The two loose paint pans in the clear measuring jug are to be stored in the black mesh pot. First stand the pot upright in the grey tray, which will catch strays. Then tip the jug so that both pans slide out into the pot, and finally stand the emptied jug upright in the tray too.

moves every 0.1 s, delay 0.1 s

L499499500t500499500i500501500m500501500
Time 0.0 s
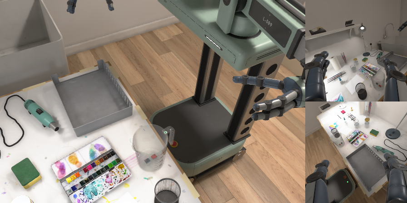C548 R445621470502573432401511509126t500425646i512574647m488574647e467583519 L554609353400507497499530595126t500575645i512426647m488426647e607605379

L499502500t500488500i500512500m500512500
R499499500 L498506500501499499500i500512500m500512500
L495514498502498497500t500489500i500511500m500511500
L493523497503497495500t500498500i500501500m500501500
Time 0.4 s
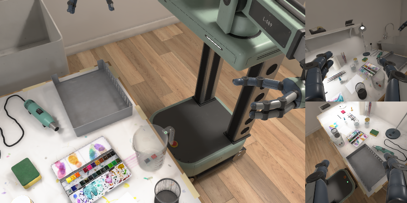C548 R445621470502573432401511509126t500425646i512574647m488574647e467583519 L553611353400508496499529596108t500563646i512438647m488438647e607606379

L491534496505496493500t500488502i500509502m500509502
R500500500 L489544495506495491500t500501500i500502500m500502500
L487552494507494489500t500500499
L485558493508493488500t500500499i500501500m500501500
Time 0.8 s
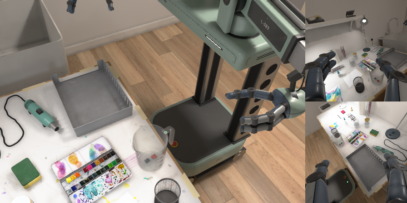C548 R445621470502573432401511509126t500425646i512574647m488574647e467583519 L550625351402517492496523597101t500560647i512442647m488442647e604612380

L484561493509493487500t500483501i500512501m500512501
L484562493509492487500t500495500i500504500m500504500
L483562493509492487500t500504499i500497499m500497499
L484562492508492487500
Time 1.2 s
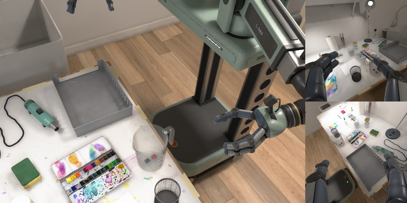C548 R445621470502573432401511509126t500425646i512574647m488574647e467583518 L545646348406532486490514599090t500554646i512447648m488447648e598622381

L483562492508492487500
L484562492509492486500
L484561493509493487500
L485558493508493487500
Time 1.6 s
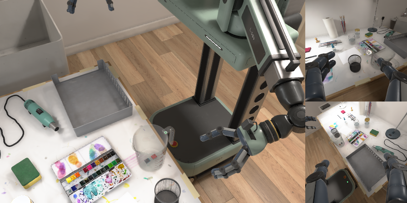C548 R445621470502573432401511509126t500425646i512574647m488574647e467583518 L540667346413546482483506598101t500560646i512441647m488441647e590632380

L486552494507494489500
L488544494506494490500
L491534496505496492500
L494524497503497494500
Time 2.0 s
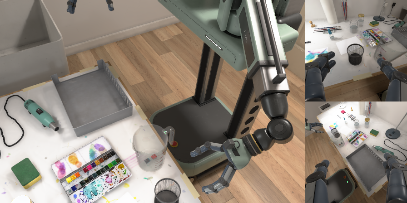C548 R445621470502573432401511509126t500425646i512574647m488574647e467583518 L536684344420557481478501597101t500560645i512441647m488441647e584640378

L496513498502498497500
L498506500
hold
hold
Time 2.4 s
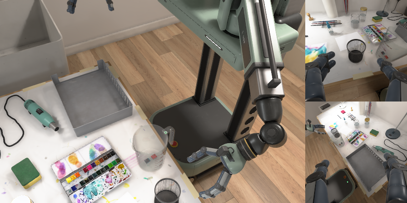C548 R445621470502573432401511509126t500425646i512574647m488574647e467583518 L535687343422560481476500597101t500560645i512441647m488441647e582642378

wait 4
L499498500
hold
hold
hold
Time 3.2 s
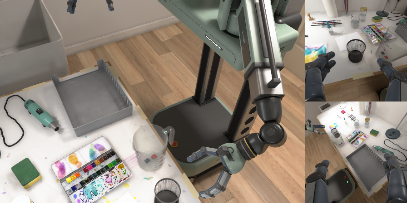C548 R445621470502573432401511509126t500425646i512574647m488574647e467583518 L535687343422560481476500597101t500560645i512441647m488441647e582641378

L497503499
L493508498
L487516497
L480523496
L473529494
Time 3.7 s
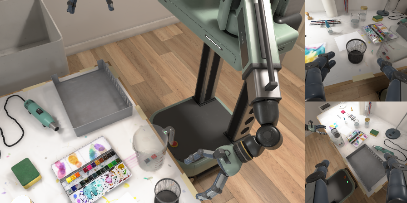C548 R445621470502573432401511509126t500425646i512574647m488574647e467583518 L531692342422560481476500597101t500560645i512441647m488441647e579645377

L468532493
L466530492
L466526493
L470519494
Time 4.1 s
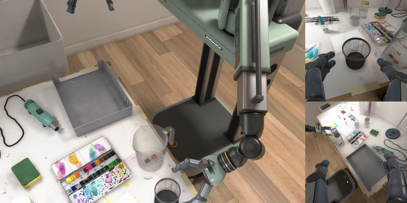C548 R445621470502573432401511509126t500425646i512574647m488574647e467583518 L520702340422560481476500597101t500560645i512441647m488441647e570654373

L475513495
L483508496
L489504497
hold
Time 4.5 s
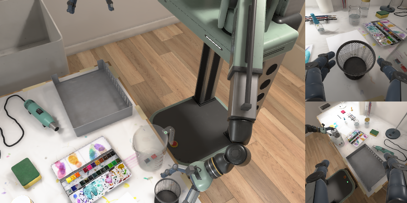C548 R445621470502573432401511509126t500425646i512574647m488574647e467583518 L513706338422560481476500597101t500560645i512441647m488441647e565657372

hold
L499499500
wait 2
Lt500486500i500511500m500511500
hold
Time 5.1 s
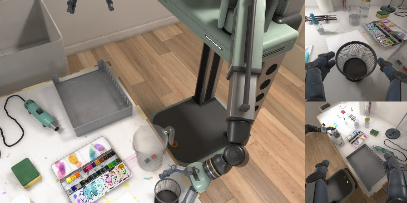C548 R445621470502573432401511509126t500425646i512574647m488574647e467583519 L513706338422560481476500597098t500558646i512443647m488443647e564658371

Lt500488500i500511500m500511500
Li500511500m500511500
Lt500498500i500505500m500505500
Lt500509500i500505500m500499500
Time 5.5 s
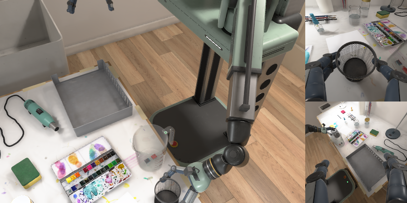C548 R445621470502573432401511509126t500425646i512574647m488574647e467583519 L513706338422560481476500597075t500548646i512456647m488455647e564658371

Lt500503500i500501500m500501500
Lt500497500i500505500m500505500
Lt500487499i500510499m500512499
Lt500486499i500511499m500512499
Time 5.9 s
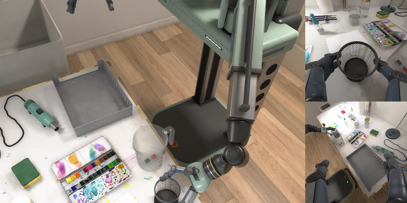C548 R445621470502573432401511509126t500425646i512574647m488574647e467583519 L513706338422560481476500597073t500549646i512459647m488457647e564658371

Lt500487499i500512499m500512499
Lt500487499
L500496501
L500492501
L500482500
L500471500
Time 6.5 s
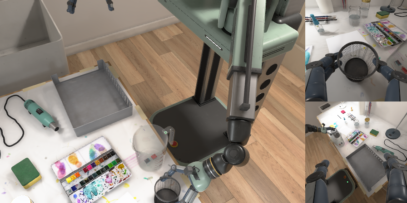C548 R445621470502573432401511509126t500425646i512574647m488574647e467583518 L513704338422560481476500597072t500549645i512459647m488458647e564656372

L500459500
L500449500
L499443501
L498440502
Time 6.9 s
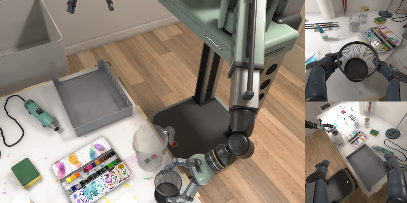C548 R445621470502573432401511509126t500425646i512574647m488574647e467583518 L513689338422560481476500597072t500549645i512459647m488458647e565643373

L495440506
L491440511
L484446520500502500500
L477455529500503500500
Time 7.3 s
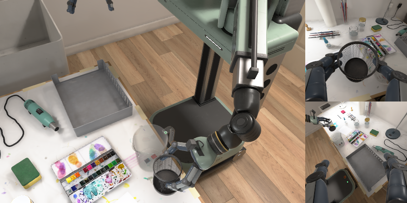C548 R445621470502573432401511509126t500425646i512574647m488574647e467583518 L510669341422560481476500597072t500549645i512460647m488458647e563627376

L469469538500505500500
L462481546500507500500
L456491550500508501500
L452496552500509501500
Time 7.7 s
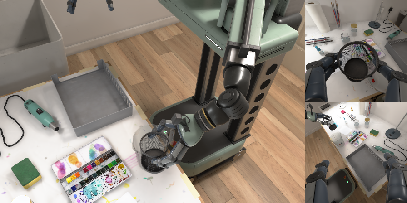C548 R445621470502573432401511509126t500425646i512574647m488574647e467583518 L499661355421560486483500599072t500549645i512459647m488458647e555620387

L449498551500509501500
L448499549500510500500
L447500549500510500500
L447500549500510500500
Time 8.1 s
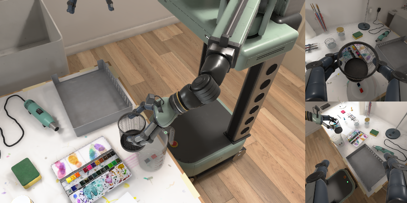C548 R445621470502573432401511509126t500425646i512574647m488574647e467583518 L482661372420560495493500600072t500549645i512460647m488458647e542620397

L447500550500509501500
L449499551500509501500
L452499554500509500500
L455499556500509500500
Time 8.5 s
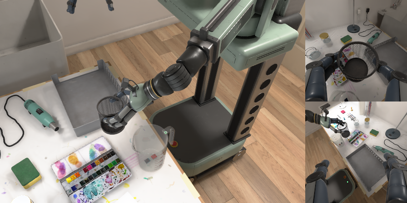C548 R445621470502573432401511509126t500425646i512574647m488574647e467583518 L464661389420560503504500600072t500549645i512460647m488458647e529620406

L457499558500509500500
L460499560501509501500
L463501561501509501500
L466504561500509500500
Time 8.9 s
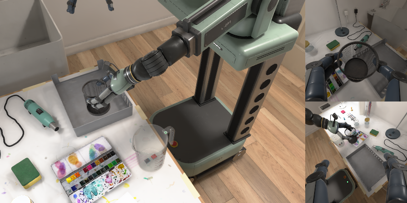C548 R445621470502573432401511509126t500425646i512574647m488574647e467583518 L450662409421560511514500599072t500549645i512460647m488458647e518620418

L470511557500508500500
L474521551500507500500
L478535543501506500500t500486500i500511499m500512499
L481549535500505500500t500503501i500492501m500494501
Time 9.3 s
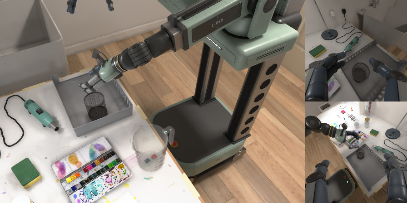C548 R445621470502573432401511509126t500425646i512574647m488574647e467583518 L441668427422560518522500598050t500536645i512469646m488468646e510625428

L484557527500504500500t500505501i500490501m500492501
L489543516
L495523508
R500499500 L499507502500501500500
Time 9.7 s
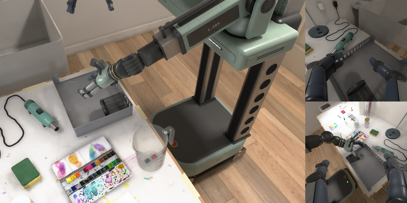C548 R445621470502573432401511509126t500425646i512574647m488574647e467583518 L437683434423560520525500597063t500541646i512460647m488461647e505637432

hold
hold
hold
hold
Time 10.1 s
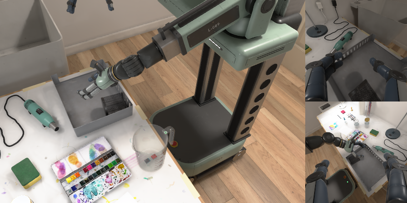C548 R445621470502573432401511509126t500425646i512574647m488574647e467583519 L437683434423560521526500597064t500541646i512460647m488460647e505638431

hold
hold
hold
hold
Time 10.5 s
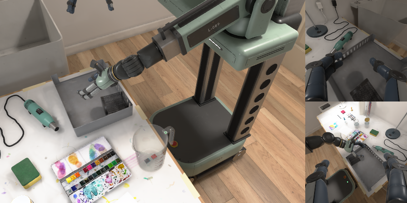C548 R445621470502573432401511509126t500425646i512574647m488574647e467583519 L437683434423560521526500597064t500541646i512460647m488460647e505638431

hold
hold
R500501499500499501500t500510500i500490500m500490500 L505498496500499500500t500511500i500490500m500489500
R501504498501497502500t500512500i500488500m500488500 L510496491500498499500t500519500i500481500m500481500
R501508496502494504500t500511500i500489500m500489500 L519492481500496499500
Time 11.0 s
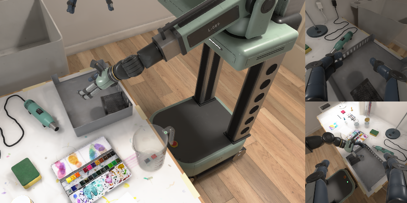C548 R445621470502573432401511509121t500430646i512568647m488568647e467583518 L438683434423560520526500597073t500546646i512455647m488455647e506637431

R502513494503491507500t500501500i500499500m500499500 L527489472500494498500
R502518492505488509500t500512502i500492502m500492502 L533485460500493497500
R503522491506485511500t500500499i500498499m500498499 L535483451500492497500
R503524490506483513500t500501499i500498499m500498499 L535482444500491497500
